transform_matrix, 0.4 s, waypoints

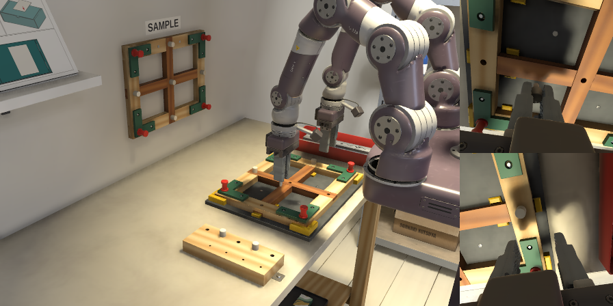R 347 -151 87, 0 0 -100, 0 -100 0, 46. L 372 103 77, -1 1 -100, 0 -100 -1, 14. Base. Camera -147 1135 647, 51 -76 -40, -83 -56 2
right matrix: 1.000 0.002 0.001 0.347 0.002 -1.000 0.001 -0.151 0.001 -0.001 -1.000 0.087; gripper: 0.046
left matrix: 1.000 0.000 -0.008 0.372 0.000 -1.000 0.010 0.103 -0.008 -0.010 -1.000 0.077; gripper: 0.014
base: 0.000 0.000 0.000

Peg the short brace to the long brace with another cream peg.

right matrix: 1.000 0.002 0.001 0.347 0.002 -1.000 0.002 -0.151 0.001 -0.002 -1.000 0.087
left matrix: 1.000 -0.001 -0.007 0.381 -0.001 -1.000 -0.003 0.029 -0.007 0.003 -1.000 0.069; gripper: 0.000
